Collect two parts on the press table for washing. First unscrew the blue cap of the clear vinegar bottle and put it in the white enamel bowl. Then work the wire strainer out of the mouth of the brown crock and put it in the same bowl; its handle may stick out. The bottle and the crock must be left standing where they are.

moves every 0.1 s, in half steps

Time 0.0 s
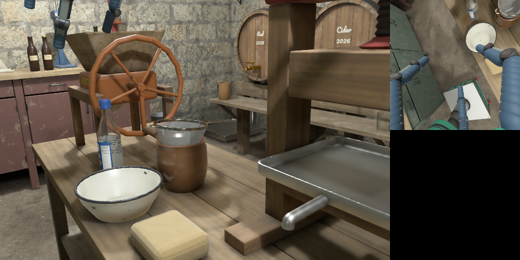C516 R449496393458585531571509570128e448337291

R500500500500500500460
R496506518503490492460
R490516545509474480460
R486530576514454467500
R482538600517438457500
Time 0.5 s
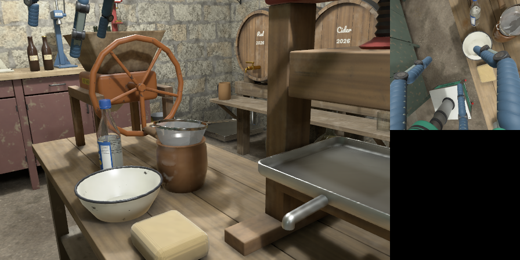C516 R447500404466590528552493585106e446340298

R479542614517430453460
R478542617514428454467
R479540615511426455500
R480542616510424455500
R479542615505424455500
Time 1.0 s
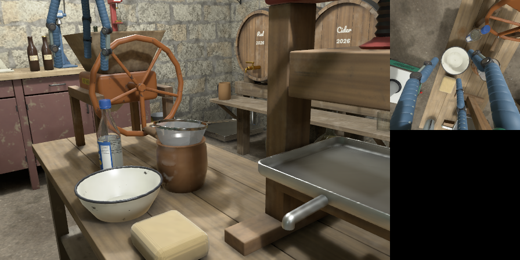C516 R441511434488597521481477595088e438353321

R479542615500424458500
R479542615497424461500
R480542612494424462500
R482538606492426463500
R482536600489432466500
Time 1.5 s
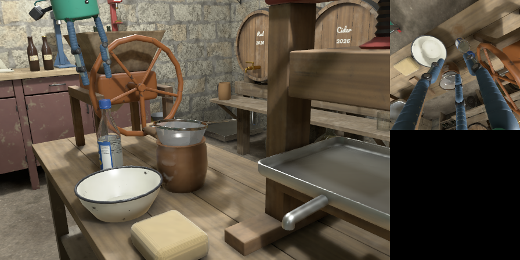C516 R435522463510599513420500561060e427376344

R483532590489440471500
R487526572489450477500
R493518550493466483500
R497508527497482490500
hold
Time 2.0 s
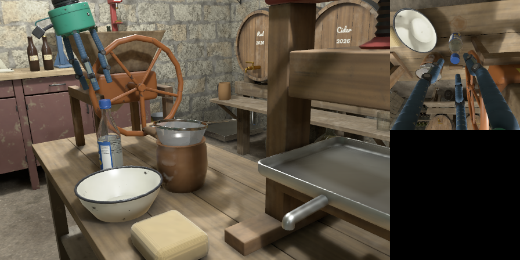C516 R433528476522597510407517531060e421394357

hold
hold
hold
R507518505500500500486
R514536509
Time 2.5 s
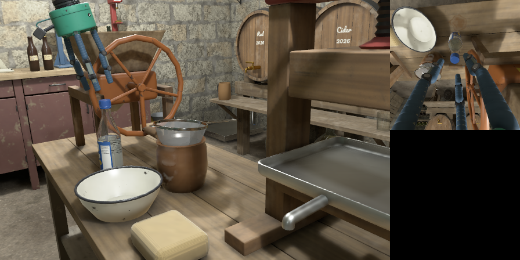C516 R434529477522597511407517531060e421395357

R518554509
R516554508
R511544506
R507532505
R502514501
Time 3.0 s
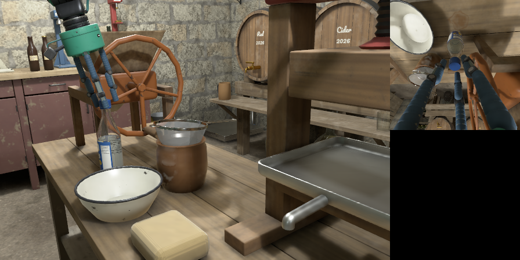C516 R437541479522597510407517531046e423405360

hold
hold
R501496498502500501468
Re500508494
R500498500500500500500
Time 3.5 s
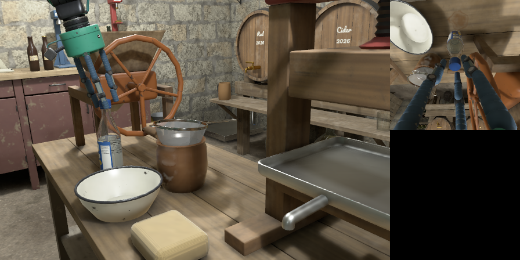C516 R437541479521597511407517532045e423405360

R500500500
hold
hold
hold
hold
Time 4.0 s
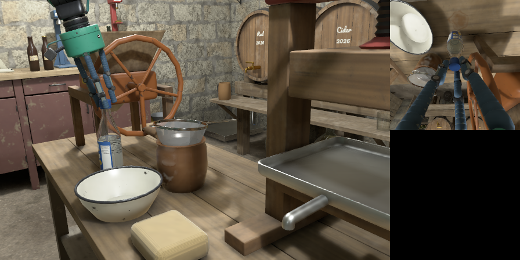C516 R437541479521597511407517531033e423405360

R501516496
R503532492498500499500
R503544491
R504554489496498501500
R505556487496490501500
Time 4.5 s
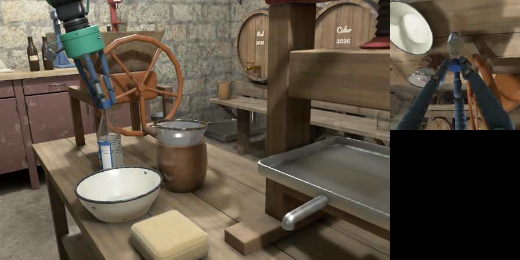C516 R437542479521597510406517530032e423406361

R506550489498478499500
R503544491498468499500
R503544491498462499500
R503544492497458501500
R501544490497456501500
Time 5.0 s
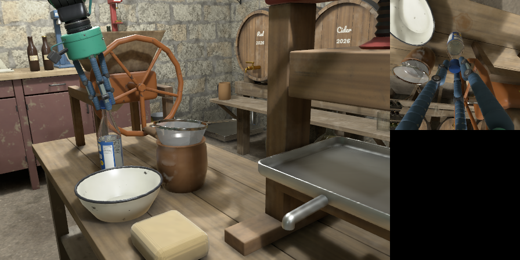C516 R437542479517597517401517501031e424403359

R501544490496454501500
R501544490496456501500
R501544490496472501500
R501544490496488499500
hold
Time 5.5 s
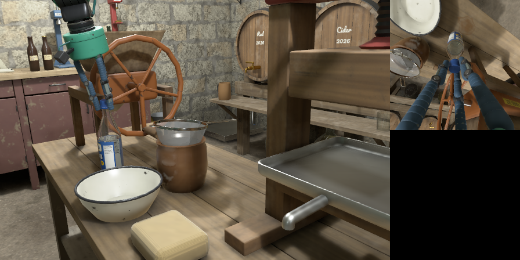C516 R437542479513597520404517478031e426400358

hold
R501542490497470501500
R501542490497440501500
R500540489497424501500
R500540489496422501500
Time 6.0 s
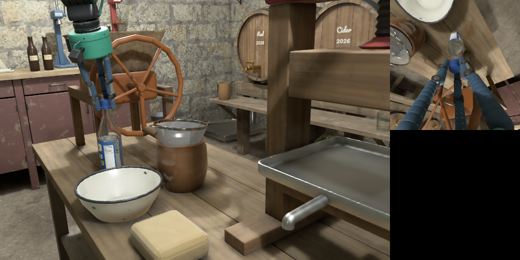C516 R437542479503597524421517442031e429398357

R499532491497422501500
R500524494497422501500
R499514496497420501500
R499508496499418502500
R499504497500418500500
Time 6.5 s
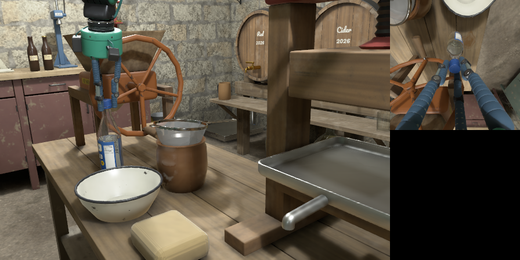C516 R437542478487597520478517404031e436400357

R501504498500418500500
R502502501499418502500
R502502501499418502500
R500500500500418500500
R499500502500420500500
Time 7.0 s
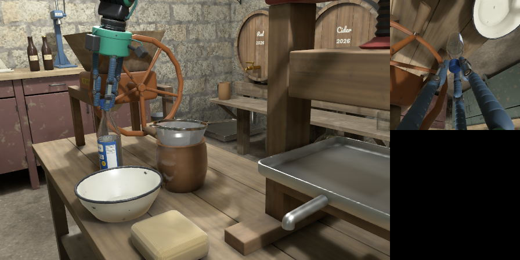C516 R437542478477597506548516414031e440410361

R501494503502432501500
R501488503502450501511
R501486503502470501500
R501488503
hold
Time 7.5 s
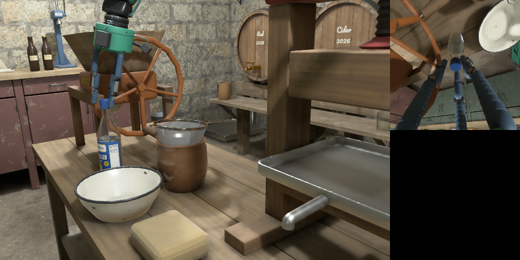C516 R437540479476597499572517433043e441417364

R499502497500502500500
R500500500500528500500
R500500500500562500500
R501500498500584500500
R501498498500590500500
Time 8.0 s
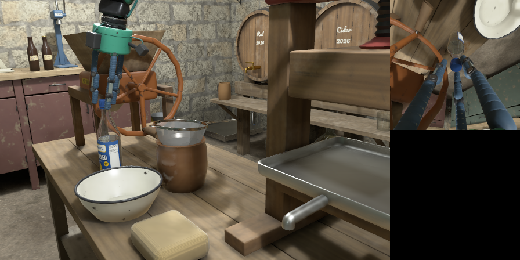C516 R437540479478597509536517408043e440409361

R500498500500592500500
R500500500500592500500
R498500499500588500500
R498500499500582500500
R500498500501580498500
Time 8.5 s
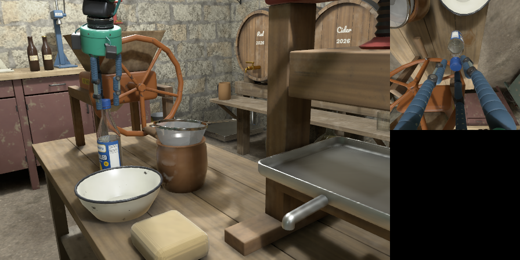C516 R437541479491597523459517410043e436398356

R500498500501578498500
R500498500500576500500
R500502500500576500500
R502500501500578500500
R498498499500578500500
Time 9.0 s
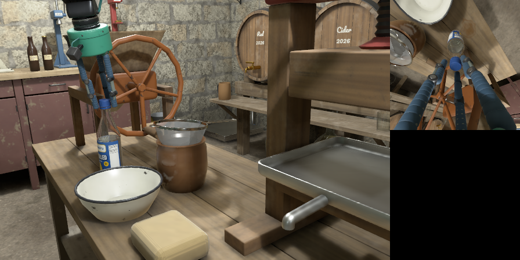C516 R437540479507597523411517457043e429396356

R500498500500578500500
R501502498498582499500
R500498500500588500500
R500498500500574500471
R500500500500540500500
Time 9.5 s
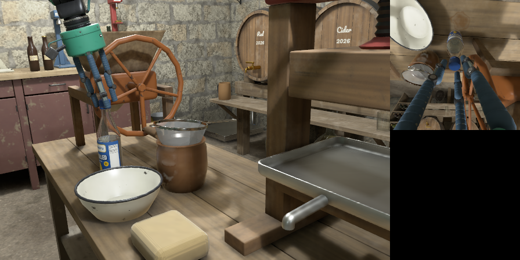C516 R437540479520597513404517523042e423403359

hold
hold
R501498498501500498500
hold
R501504498500490500500
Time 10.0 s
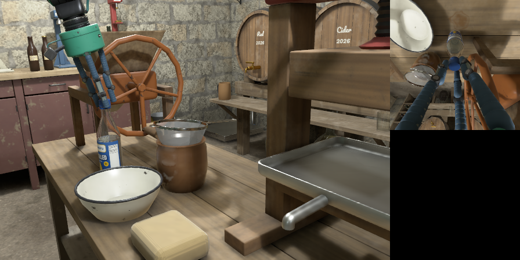C516 R437540479521597513405517525034e423403359

R501514498498468499500
R501522496498444499500
R502522494498428499500
R502522494498420499500
R502524494498418499500
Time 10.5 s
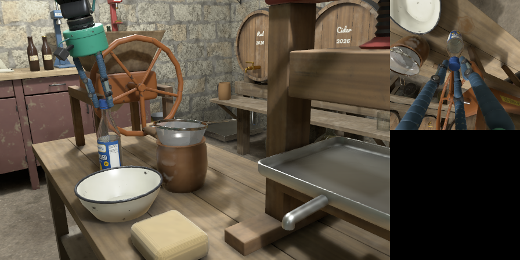C516 R437540479511597521406517470033e426399357

R502524494498420499500
R504524495498422499500
R504524495498422499500
R504524495498422499500
R502524494498422499500
